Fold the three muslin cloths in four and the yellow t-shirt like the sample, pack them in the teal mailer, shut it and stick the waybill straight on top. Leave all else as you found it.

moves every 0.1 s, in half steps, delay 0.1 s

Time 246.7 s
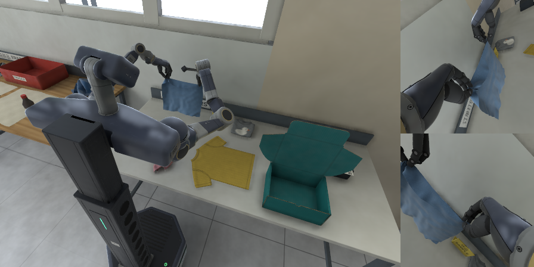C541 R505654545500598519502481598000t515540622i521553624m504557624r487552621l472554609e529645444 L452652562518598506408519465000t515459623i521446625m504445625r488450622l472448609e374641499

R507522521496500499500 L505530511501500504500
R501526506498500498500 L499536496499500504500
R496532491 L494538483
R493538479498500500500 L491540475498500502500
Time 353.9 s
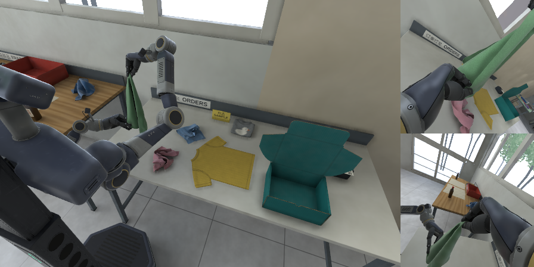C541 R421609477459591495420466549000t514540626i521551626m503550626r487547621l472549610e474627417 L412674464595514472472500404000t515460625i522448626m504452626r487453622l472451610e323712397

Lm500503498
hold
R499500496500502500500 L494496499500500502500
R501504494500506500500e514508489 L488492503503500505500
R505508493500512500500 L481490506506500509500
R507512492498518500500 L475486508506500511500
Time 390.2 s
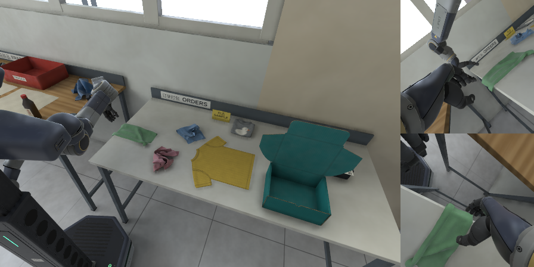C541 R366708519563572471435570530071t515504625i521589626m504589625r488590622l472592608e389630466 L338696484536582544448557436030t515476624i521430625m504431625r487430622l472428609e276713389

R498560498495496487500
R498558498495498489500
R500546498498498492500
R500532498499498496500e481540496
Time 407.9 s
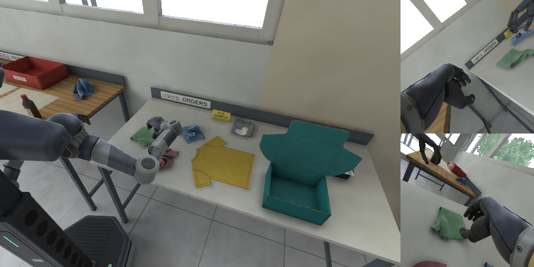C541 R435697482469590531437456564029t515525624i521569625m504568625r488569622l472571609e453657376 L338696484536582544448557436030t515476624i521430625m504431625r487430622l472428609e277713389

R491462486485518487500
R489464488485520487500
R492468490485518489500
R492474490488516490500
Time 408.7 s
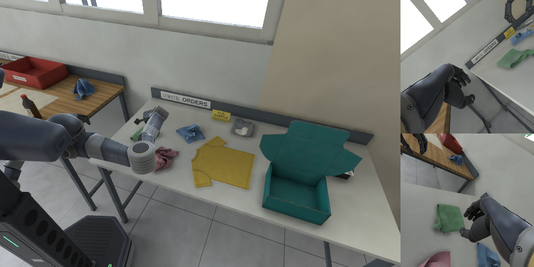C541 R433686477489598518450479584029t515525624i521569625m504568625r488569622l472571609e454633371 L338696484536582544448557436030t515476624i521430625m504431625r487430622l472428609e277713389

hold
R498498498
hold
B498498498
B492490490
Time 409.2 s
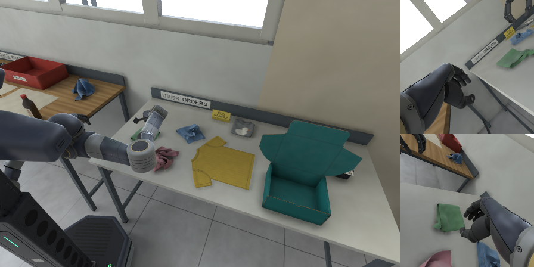C541 R434686477489598518450479584029t515525624i521569625m504568625r488569622l472571609e454633371 L338696484536582544448557436030t515476624i521430625m504431625r487430622l472428609e278713388

B484480480
R507498492502500500500 B475471470
B468463462
B463458456
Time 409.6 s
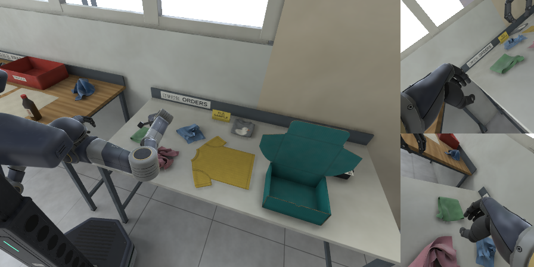C541 R446686465491598518455479587029t515525624i521569625m504568625r488569622l472571609e461633357 L351696478539582542445557439030t515476624i521430625m504431625r487430622l472428609e285713385

B460455452
B459455452
B461456454
B465460458
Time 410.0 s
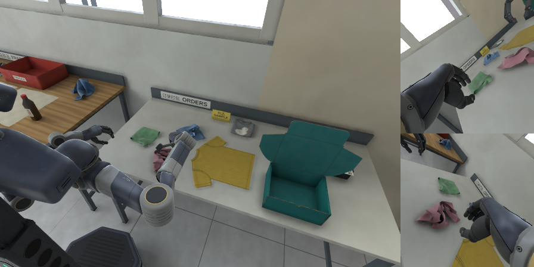C541 R477686429493598520467479592029t515525624i521569625m504568625r488569622l472571609e476633321 L385696454544582536437557448030t515476624i521430625m504431625r487430622l472428609e306713373

B471467464
B478475473
R493498504 B487484484
hold
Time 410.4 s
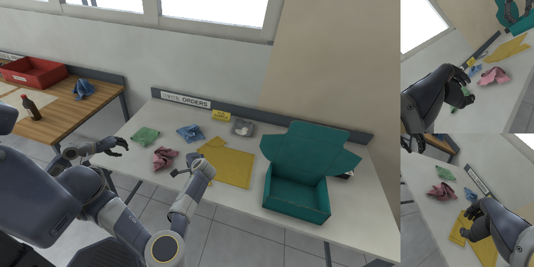C541 R498686396495598521478478595029t515525624i521569625m504568625r488569622l472571609e485632288 L409696432548582531431557455030t515476624i521430625m504431625r487430622l472428609e322713360

hold
hold
hold
hold
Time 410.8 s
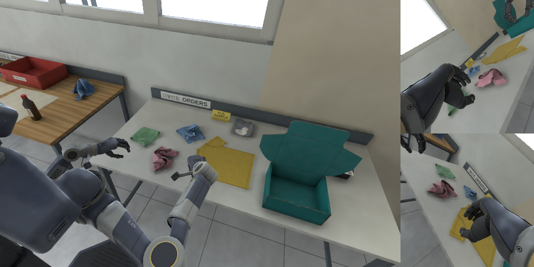C541 R498686397496598520479479595029t515525624i521569625m504568625r488569622l472571609e485633289 L409697433548582531431557455030t515476624i521430625m504431625r487430622l472428609e322713360

hold
hold
hold
hold
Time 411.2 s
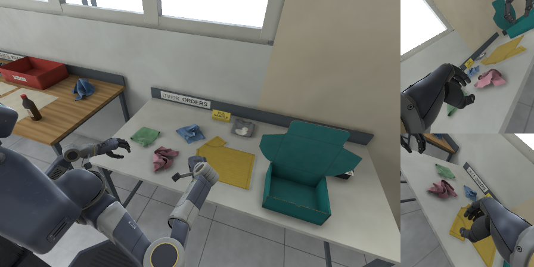C541 R498686396496598521479479595029t515525624i521569625m504568625r488569622l472571609e484633288 L410696432548582531431557455030t515476624i521430625m504431625r487430622l472428609e322713360

hold
hold
L499498496
L501500496498502498500
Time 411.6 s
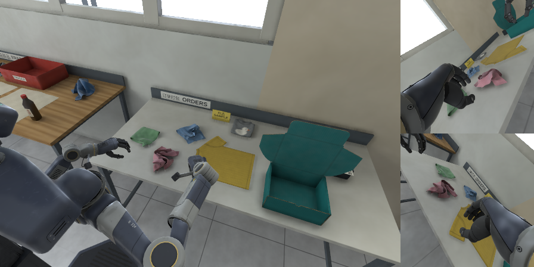C541 R498686396496598521479479595029t515525624i521569625m504568625r488569622l472571609e484633288 L410696432548582531431557455030t515476624i521430625m504431625r487430622l472428609e322713360

L505500495495502497500
L508500492495502497500
L514498489495504495500e510500498
L517496486492506493500e512500499
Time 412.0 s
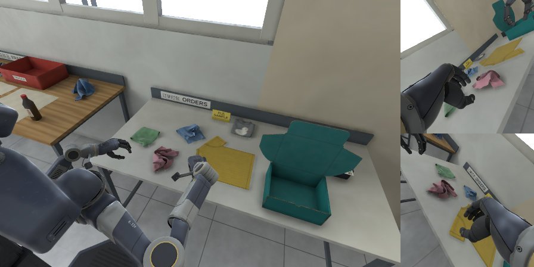C541 R498686396496598521479479595029t515525624i521569625m504568625r488569622l472571609e484633288 L412696431550582527431557455030t515476624i521430625m504431625r487430622l472428609e324713359

L520494487490506492500e520500498
L525492484490506490500e526498496
L527488484490508490500e529498500
L532480485489510488500e531498503
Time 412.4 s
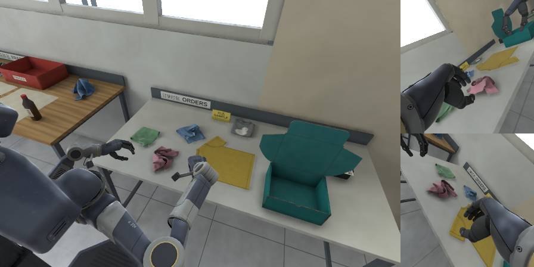C541 R498686396496598521479479595029t515525624i521569625m504568625r488569622l472571609e484633288 L417695428556581519433558454030t515476624i521430625m504431625r487430622l472428609e328713359

L532474489491510488500e534496507
L534468488493510485500e535496511
L537460490493512485500e536496517
L536454494495512485500e538494524
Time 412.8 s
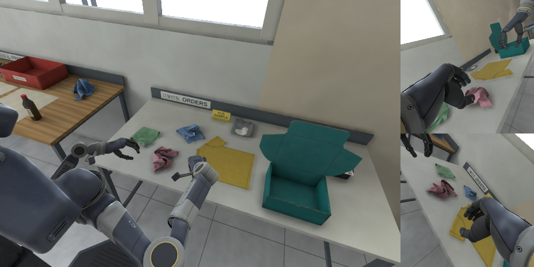C541 R498686396496598521479479595029t515525624i521569625m504568625r488569622l472571609e484633288 L426689425565576509435561455030t515476624i521430625m504431625r487430622l472428609e335712360

L533446499499512484500e537492529
L531442499501514485500e536490535
L527438502503514485500e532488544
L524438507505514487500e528488551
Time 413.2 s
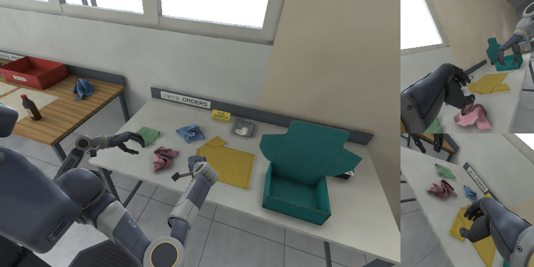C541 R498686396496598521479479595029t515525624i521569625m504568625r488569622l472571609e484633288 L435675424574567500438569462030t515476624i521430625m504431625r487430622l472428609e345710369

L519438510508514490500e523486558
L511440514510514492500e518484564
L505446515513514495500e509482568
L500454518514514499500e499480572
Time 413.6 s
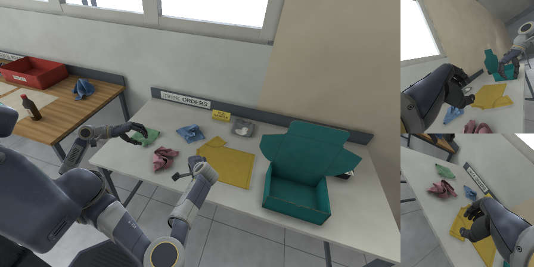C541 R498686396496598521479479595029t515525624i521569625m504568625r488569622l472571609e484633288 L438663427578563497439574473030t515476624i521430625m504431625r487430622l472428609e349707379

L495462522515512501500e492478574
L489472525515510505500e481478574
L483484526516510509500e473474573
L478496529515510513500e464472571
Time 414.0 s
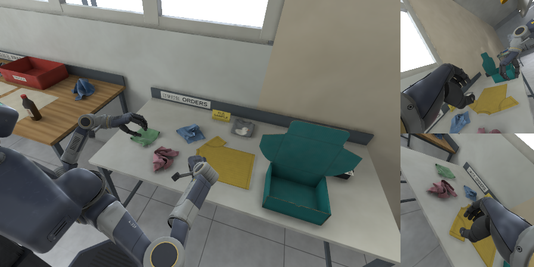C541 R498686396496598521479479595029t515525624i521569625m504568625r488569622l472571609e484633288 L437656432575566498434574487030t515476624i521430625m504431625r487430622l472428609e347702396

L473506535514506517500e455470567
L467516538513504520500e448470563
L460524540511504520500e443470556
L454532541507502523500e439470550
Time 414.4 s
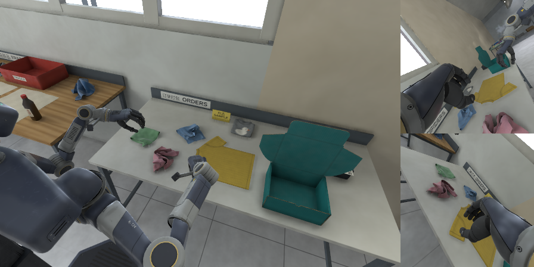C541 R498686396496598521479479595029t515525624i521569625m504568625r488569622l472571609e484633288 L430660442564577502423564499030t515476624i521430625m504431625r487430622l472428609e335695413

L450540542506500525500e436468543
L444544543504498526500e434468535
L440546542501498524500e435470529
L437548538499498525500e435472522
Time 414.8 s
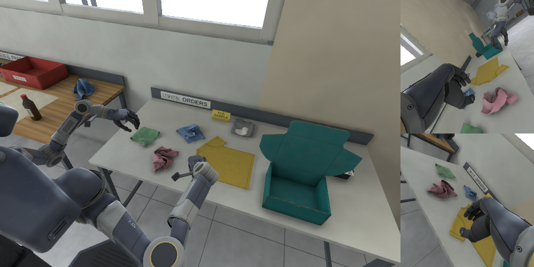C541 R498686396496598521479479595029t515525624i521569625m504568625r488569622l472571609e484633288 L418670452548588505412548500030t515476624i521430625m504431625r487430622l472428609e320688421

L434546537499496523500e440472517
L435542533496494521500e443474510
L439540528496494519500e448474507
L442538525496496517500e454476504
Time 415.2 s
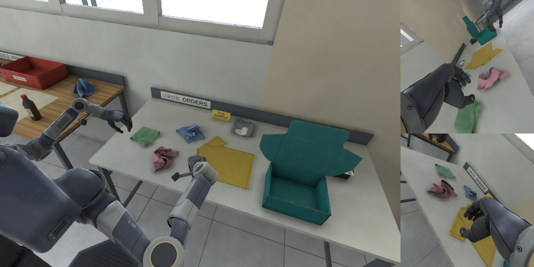C541 R498686396496598521479479595029t515525624i521569625m504568625r488569622l472571609e484633288 L405679458534594505406535496030t515476624i521430625m504431625r487430622l472428609e310684423

L445532520495496515500e462480502
L452526515495496513500e467484501
L462522512496496511500e473486500
L471516508497496507500e482490500
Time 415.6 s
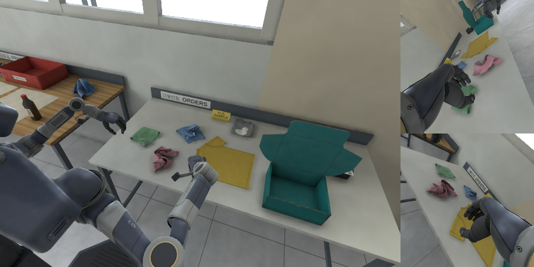C541 R498686396496598521479479595029t515525624i521569625m504568625r488569622l472571609e484633288 L393687463523597502403523492030t515476624i521430625m504431625r487430622l472428609e300679423

L480508504499498504500e488494501
L490504500
hold
hold
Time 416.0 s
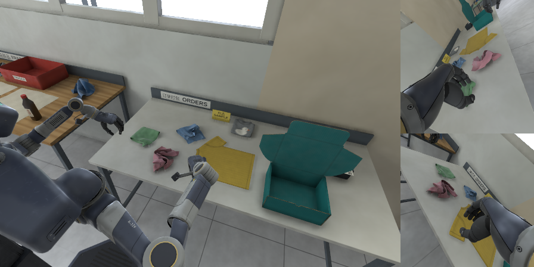C541 R498686396496598521479479595029t515525624i521569625m504568625r488569622l472571609e484633288 L390689464521598502403521491030t515476624i521430625m504431625r487430622l472428609e298679423

hold
hold
hold
L496498499
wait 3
R498498500
R493496506502500500500
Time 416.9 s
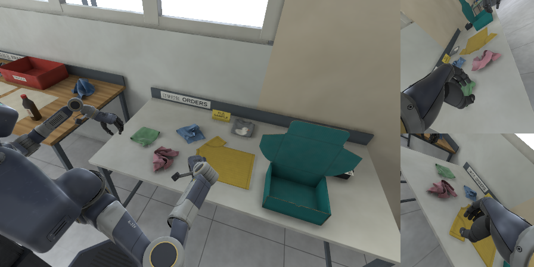C541 R498686396496598521479479595029t515525624i521569625m504568625r488569622l472571609e484633288 L390689464521598502403521491030t515476624i521430625m504431625r487430622l472428609e298679423

R487492517508500500500
R480486531513498503500e509508512
R473480545517498504500e513506520
R467474554521500504500e513506522 L498500498
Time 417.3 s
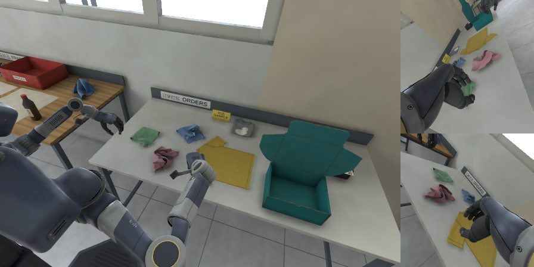C541 R495683402494596527478472594029t515525624i521569625m504568625r488569622l472571609e485634289 L390688464521598502403521491030t515476624i521430625m504431625r487430622l472428609e298678423

R460470562526500507500e513510524
R454462569530502508500e516516527
R448456573533504511500e519520531
R444452574534506515500e521518538
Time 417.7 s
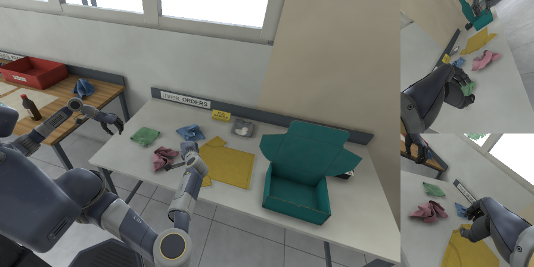C541 R485675419489586549482450585029t515525624i521569625m504568625r488569622l472571609e489636296 L390688464521598502403521491030t515476624i521430625m504431625r487430622l472428609e298678423

R442454572532508517500e519522541
R444450572531512520500e519528547
R445452565529514522500e517530550
R445460557524518524500
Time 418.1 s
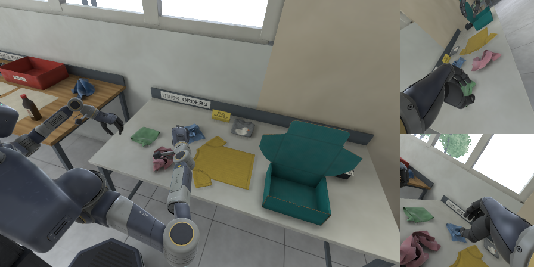C541 R473664436482570569498430571029t515525624i521569625m504568625r488569622l472571609e493641306 L390688464521598502403521491030t515476624i521430625m504431625r487430622l472428609e298679423

R447472548518520527500
R452480543512522528500e511532559
R461494539504526528500e509532561
R470508533497530525500e504536567
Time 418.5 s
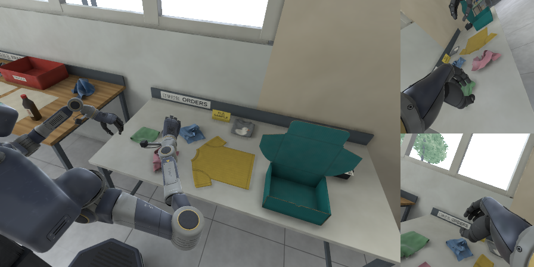C541 R463660447481560577524427563029t515525624i521569625m504568625r488569622l472571609e496647318 L390689464521598502403521491030t515476624i521430625m504431625r487430622l472428609e298679423

R482520531493534522500e502536567
R494530528490536519500e497534572
R499538525485536518500e493536571
R502546518481536516500e487536572
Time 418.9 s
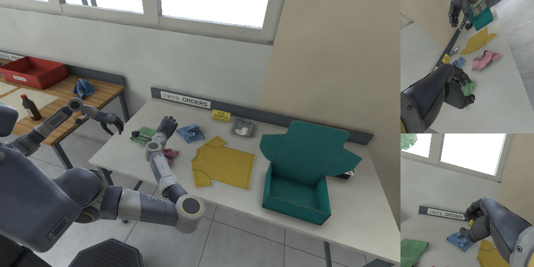C541 R461665453490563577548436559029t515525624i521569625m504568625r488569622l472571609e496653329 L390689464521598502403521491030t515476624i521430625m504431625r487430622l472428609e298679423

R498556509476536513500e484536569
R491562496472534512500e480534568
R485564487469532509500e477532564
R481566478467528507500e474530559
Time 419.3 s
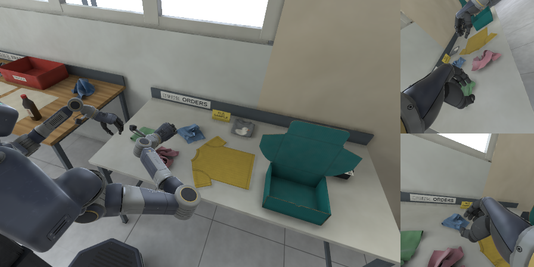C541 R460680453502578562571455554029t515525624i521569625m504568625r488569622l472571609e491663347 L390689464521598502403521491030t515476624i521430625m504431625r487430622l472428609e298679423

R477566468466524505500e471528553
R473562463466522503500e472528549
R471554459466520501500e469526548
R470548455466516501500e470522541
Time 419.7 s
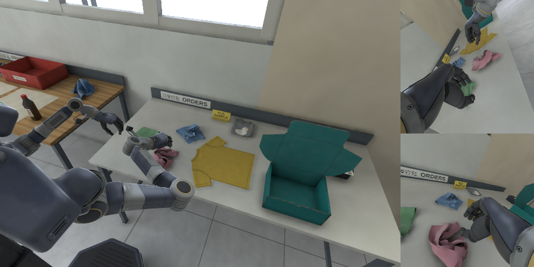C541 R455695445508591540581471550029t515525624i521569625m504568625r488569622l472571609e485669357 L390689464521598502403521491030t515476624i521430625m504431625r487430622l472428609e298679423

R472542455467514499500e473518537
R476534456471512498500e476516530
R477526460475508497500e478516523
R480522463477506499500
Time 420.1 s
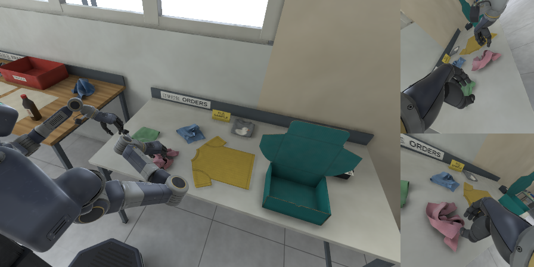C541 R449703434511598518586482548029t515525624i521569625m504568625r488569622l472571609e480673363 L390689464521598502403521491030t515476624i521430625m504431625r487430622l472428609e298679423

R485516470481506498500
R489510478487504499500
R493506485492502500500
R496502493
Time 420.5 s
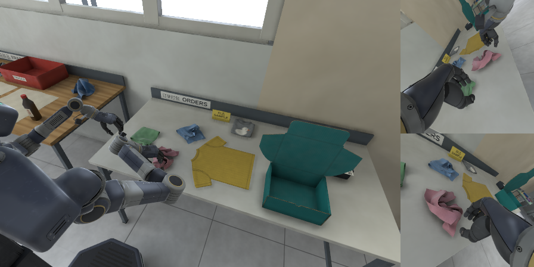C541 R447706429512599508587486548029t515525624i521569625m504568625r488569622l472571609e478674366 L390689464521598502403521491030t515476624i521430625m504431625r487430622l472428609e298679423

R499500496
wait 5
R502500498
hold
hold
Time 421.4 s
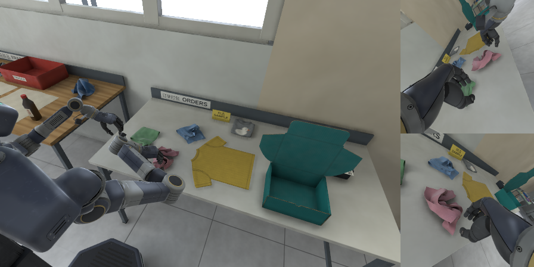C541 R447706429512599507587486547029t515525624i521569625m504568625r488569622l472571609e477675366 L390689464521598502403521491030t515476624i521430625m504431625r487430622l472428609e298679423

hold
R499498496500504500500t500494500i500506500m500506500r500506500l500506500
R499500496498508502500
R499502496499512504500e501486512
R499504494499516504500e509464521
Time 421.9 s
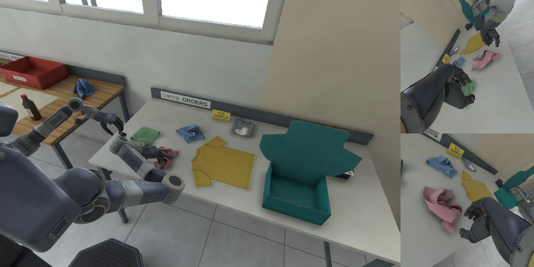C541 R447706429511599506589488544039t515520624i521574625m504574625r488574622l472576609e477674367 L390689464521598502403521491030t515476624i521430625m504431625r487430622l472428609e298679423

R499506494499518504500e507460523
R499510494497522507500e505466521
R499514496497522507500e500472520
R499516496497522507500e498480517
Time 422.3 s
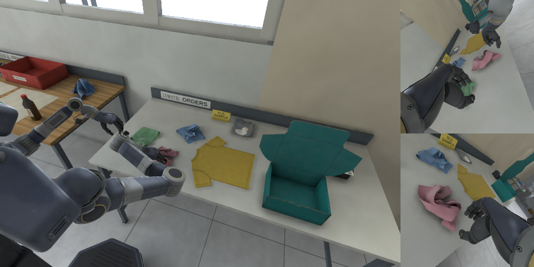C541 R446708428508600503594491532041t515519624i521575625m504574625r488575622l472577609e478668371 L390689464521598502403521491030t515476624i521430625m504431625r487430622l472428609e298679423

R499520496497522507500e495490513
R500522498499522506500e492498512
R500522498499522506500e490504510
R500524498497522507500e490506508
